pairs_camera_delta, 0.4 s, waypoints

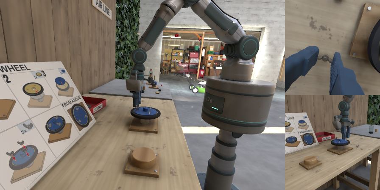R -34 50 815, -5 97 23, -18 22 -96, 28. Base. Camera 1122, 5 -97 -24

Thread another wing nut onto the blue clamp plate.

position x=+23 y=-43 z=-72 rotation rx=-0.9 ry=+25.5 rz=+6.3 grip=-10 | base forward=+0 left=-1 turn_left=+0.0
